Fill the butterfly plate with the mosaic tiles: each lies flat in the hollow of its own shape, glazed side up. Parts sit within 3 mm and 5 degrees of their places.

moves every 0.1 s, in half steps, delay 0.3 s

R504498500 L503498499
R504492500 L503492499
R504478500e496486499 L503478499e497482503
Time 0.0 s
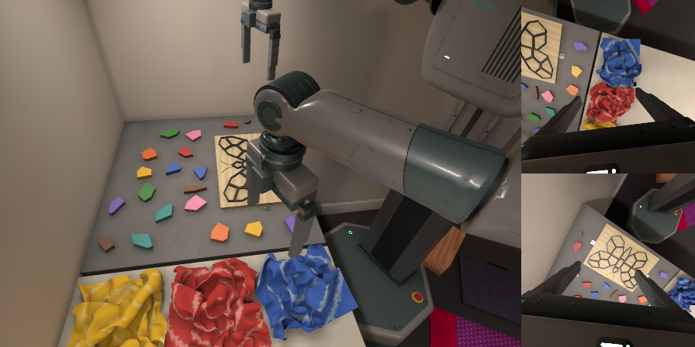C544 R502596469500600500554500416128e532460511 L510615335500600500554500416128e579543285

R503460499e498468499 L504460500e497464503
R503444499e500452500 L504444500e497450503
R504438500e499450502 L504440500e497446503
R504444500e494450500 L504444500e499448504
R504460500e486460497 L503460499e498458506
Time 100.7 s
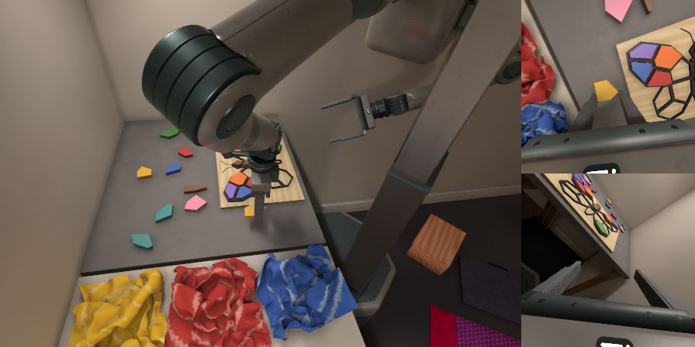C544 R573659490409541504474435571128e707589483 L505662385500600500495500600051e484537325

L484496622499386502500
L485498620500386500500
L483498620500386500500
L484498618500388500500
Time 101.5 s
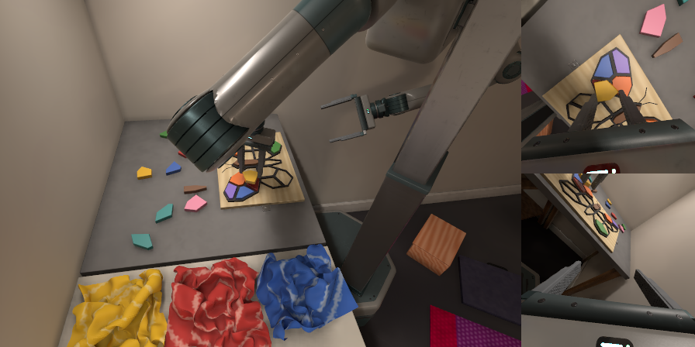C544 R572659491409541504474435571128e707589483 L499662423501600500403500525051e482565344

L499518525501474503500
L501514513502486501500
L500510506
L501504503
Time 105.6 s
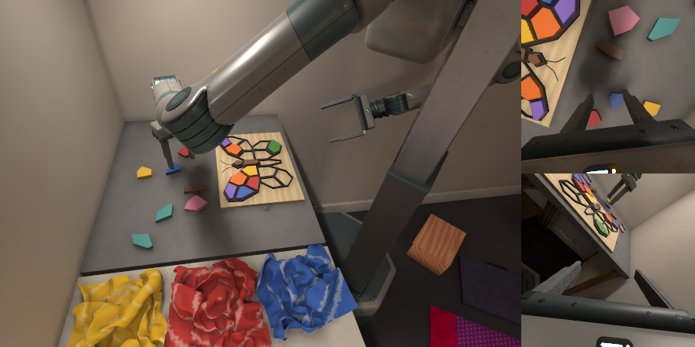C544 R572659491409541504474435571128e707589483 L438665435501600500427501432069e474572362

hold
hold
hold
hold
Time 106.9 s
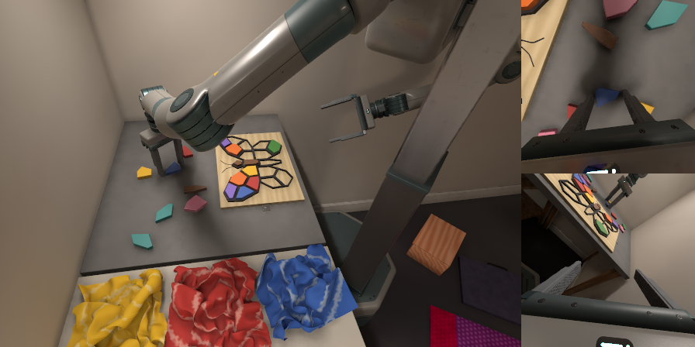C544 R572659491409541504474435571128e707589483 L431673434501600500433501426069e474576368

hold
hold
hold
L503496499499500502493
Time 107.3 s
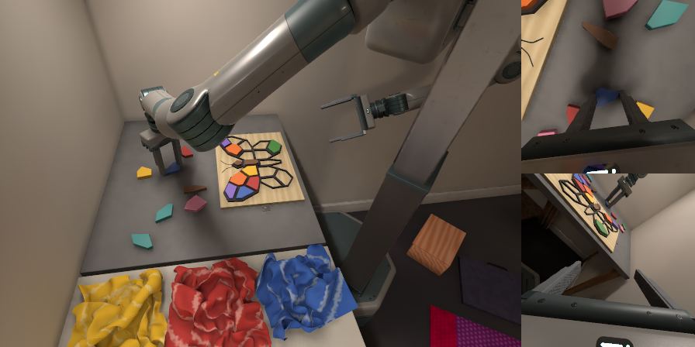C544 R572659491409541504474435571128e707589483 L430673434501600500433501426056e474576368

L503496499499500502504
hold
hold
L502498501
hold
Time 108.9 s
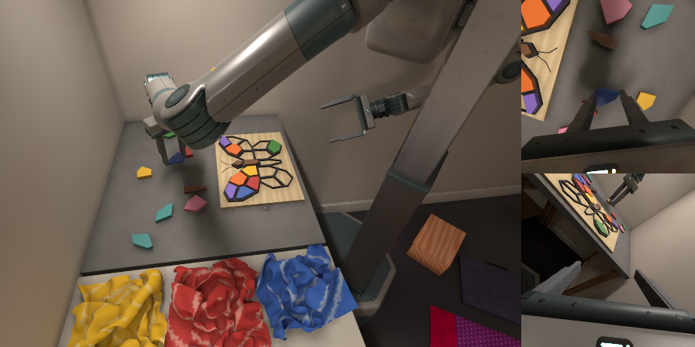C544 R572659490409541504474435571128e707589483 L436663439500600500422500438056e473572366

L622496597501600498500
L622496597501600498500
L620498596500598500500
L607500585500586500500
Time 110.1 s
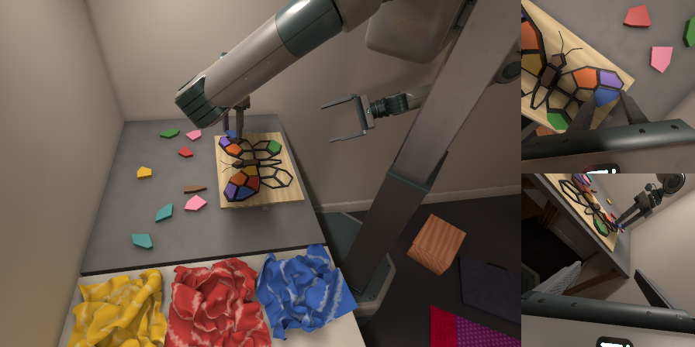C544 R572659491409541504474435571128e707589483 L482664477500600500421500561056e472581394

hold
hold
hold
hold
L501498498
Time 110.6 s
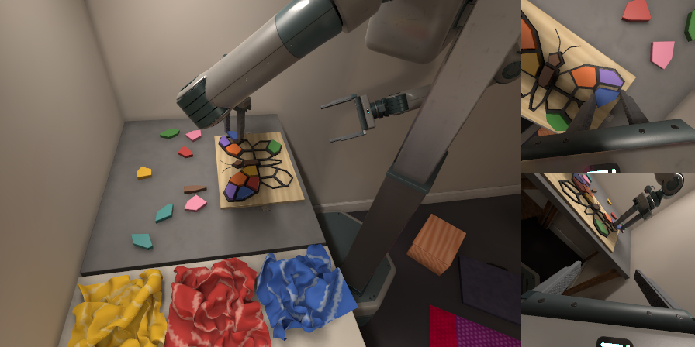C544 R572659491409541504474435571128e707589483 L482665477500600500422500563056e472582395

hold
hold
L501508496
L500518496500502500500
L500526496
L501524498
L501516498
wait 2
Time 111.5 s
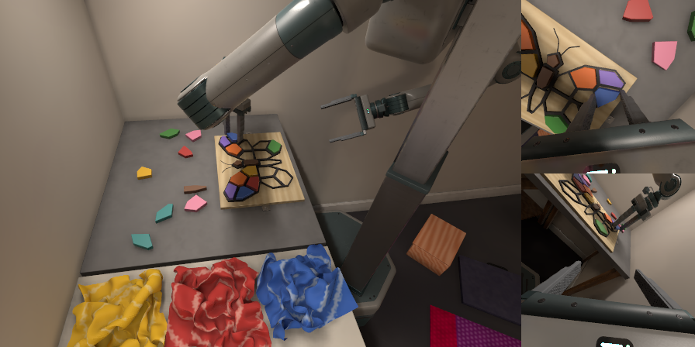C544 R572659491409541504474435571128e707589483 L482668477500600500422500563056e473582395

hold
hold
L501498498500500500510
L501498498500500500505
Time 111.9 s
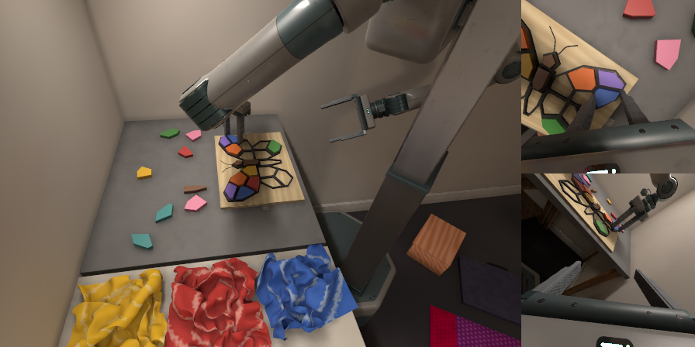C544 R572659491409541504474435571128e707589483 L482670477500600500423500563056e474583395

hold
hold
L502488501
L502470501
L489458502
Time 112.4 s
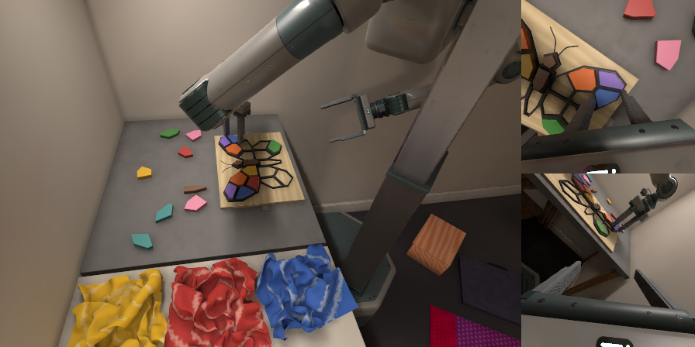C544 R572659491409541504474435571128e707589483 L482670477500600500423500563061e474583395

L466462506500502500500
L434474511500504500500
L402486521500506500500
L379492527500506500500
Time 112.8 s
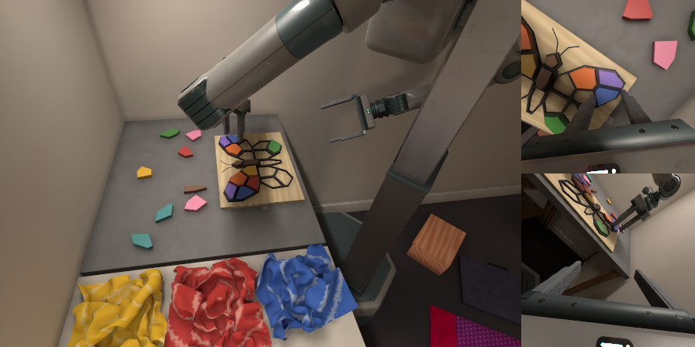C544 R572659491409541504474435571128e707589483 L482667477500600500423500563061e473582395

L367496529500506500500
L372502527502506501500
L388512524501506503500
L414520519501506503500
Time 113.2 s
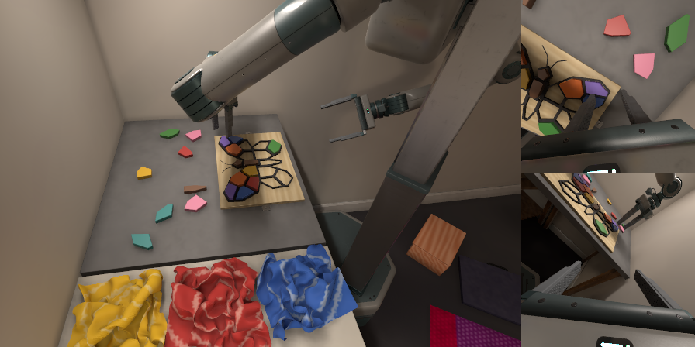C544 R572659491409541504474435571128e707589483 L468664480501600500424501565061e469578397

L437524513
L463522507
L482516504
L493508502
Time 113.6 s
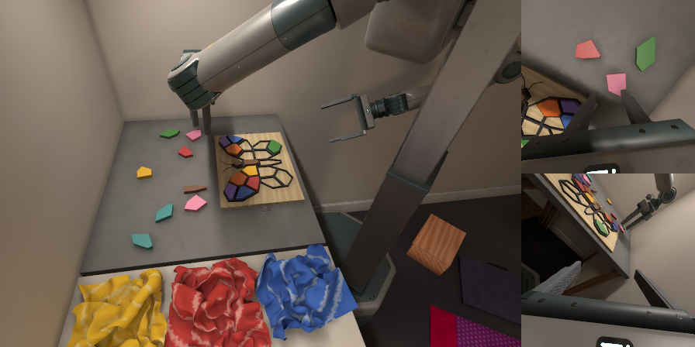C544 R572659491409541504474435571128e707589483 L449665484501600500427501568061e467575405

hold
hold
hold
L498510499
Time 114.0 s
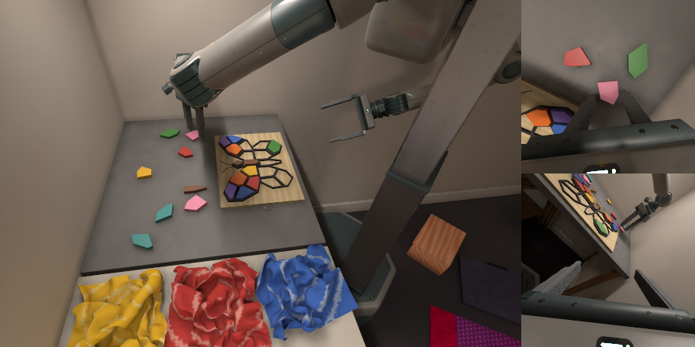C544 R572659491409541504474435571128e707589483 L444669485500600500427500569061e468575408

L496520499500498500500
L496524499
L498518499
hold
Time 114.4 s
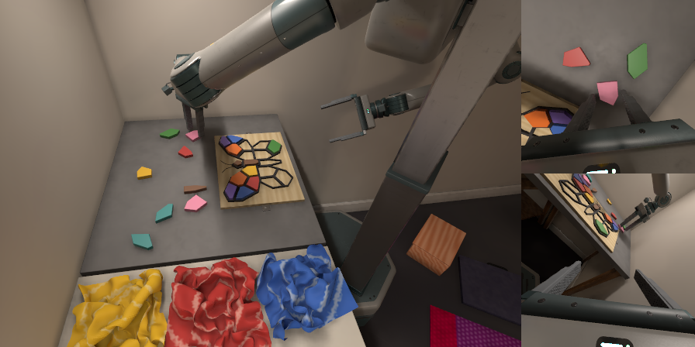C544 R572659491409541504474435571128e707589483 L444670485500600500427500569061e468575408

hold
hold
L501500498500500500480
hold
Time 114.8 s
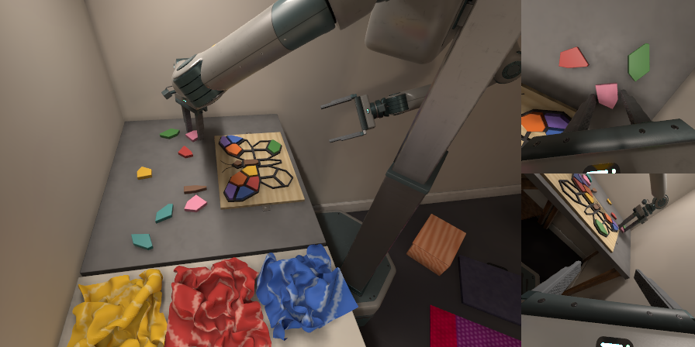C544 R572659491409541504474435571128e707589483 L443673485500600500427500568061e469577409

hold
hold
L503496499500500500493
L503478499
L505456498
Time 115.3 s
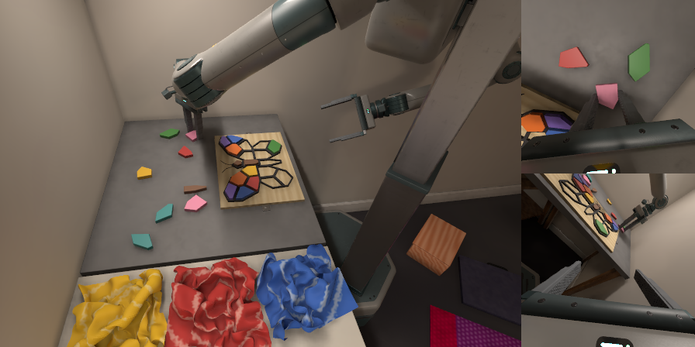C544 R572659491409541504474435571128e707589483 L443673485500600500427500568047e469577409

L520436486500506500500e479472464
L544434467500510500500e479470443
L574450445500518500500
L598470428500524500500
L615488417499528497500
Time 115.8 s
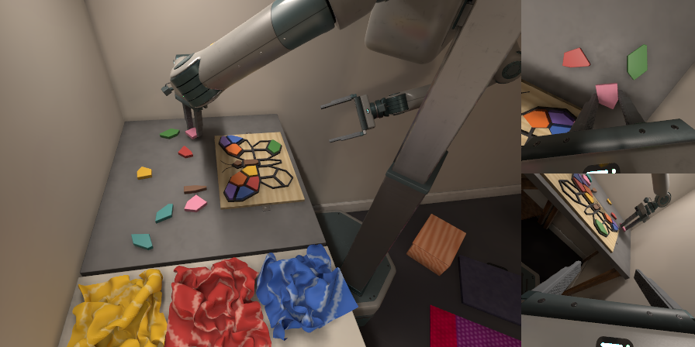C544 R572659491409541504474435571128e707589483 L444668485500600500427500568047e467575407

L620496415499530497500
L620498413499530497500
L620500413499530497500
L620498413501528498500
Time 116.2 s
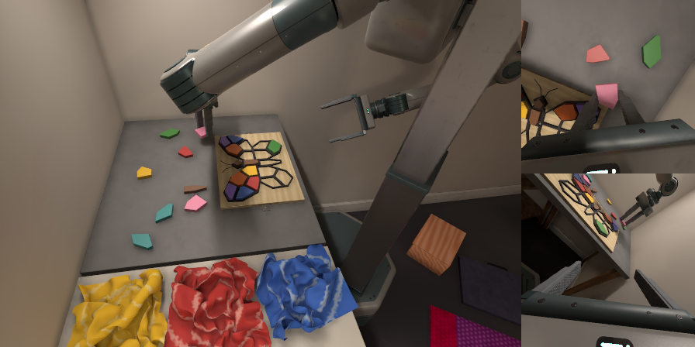C544 R572659491409541504474435571128e707589483 L457662475499600500436499576047e466572393

L620498413500528500500
L623498412500528500500
L622498413498530499500
L622498413499530497500
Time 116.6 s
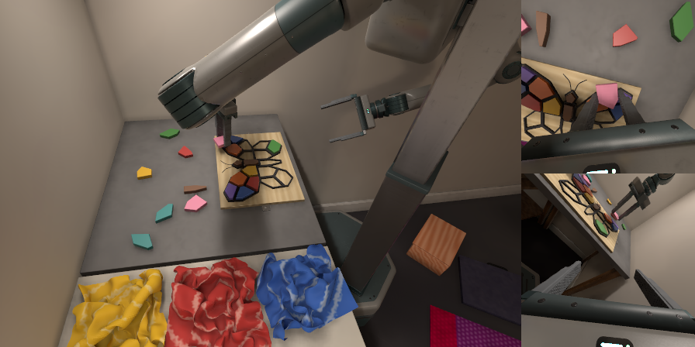C544 R572659491409541504474435571128e707589483 L476662461500600500449500586047e468572380

L618498414499530497500
L608500423501526498500
L590502436500522500500
L567510453500516500500
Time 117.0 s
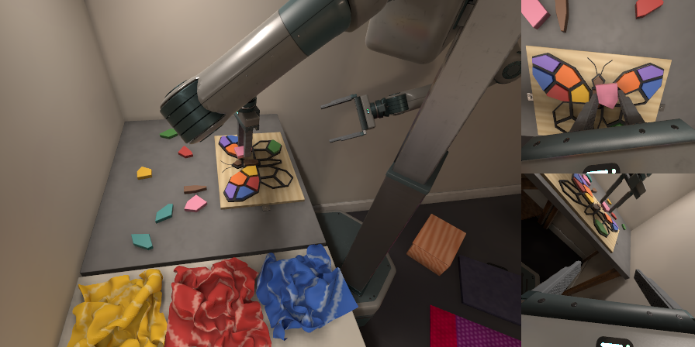C544 R572659491409541504474435571128e707589483 L496662447500600500464500593047e472573369

L546516468500510500500
L529520481498506499500
L514516490
hold
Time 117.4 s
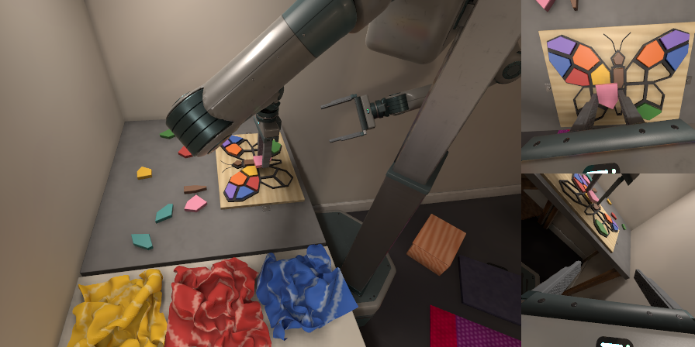C544 R572659491409541504474435571128e707589483 L511662436500600501476499597047e476574362

hold
L503500499
hold
hold
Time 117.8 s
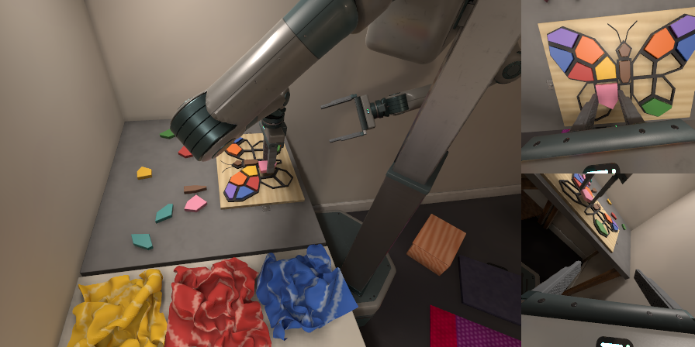C544 R572659491409541504474435571128e707589483 L514665433500600500479500598047e478575361

L502510501500502500500
L502520501
L502526501
L502522501
L502514501
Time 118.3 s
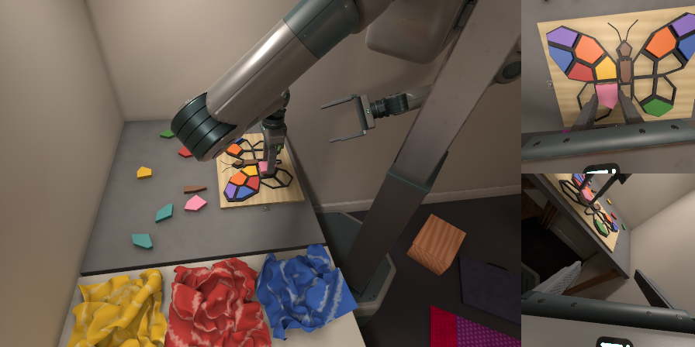C544 R572659491409541504474435571128e707589483 L514666433500600500479500598047e478575361

hold
hold
hold
L502500501500500500510
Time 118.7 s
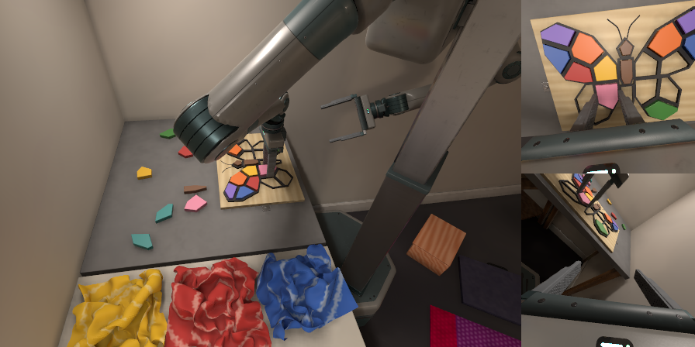C544 R572659491409541504474435571128e707589483 L514670433500600500480500598047e479577361

L502500501500500500505
hold
hold
L502490501
